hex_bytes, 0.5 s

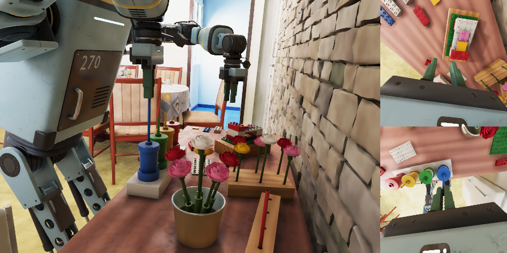R -102 107 699, 0 100 -1, -16 -1 -99, 6. L 164 171 1066, 0 100 1, 43 1 -90, 32. Base. Camera 381, 1 26 96, 100 -4 0

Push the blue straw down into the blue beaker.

7FB7FF8C4800800800F17800800800800800800B4B800800800
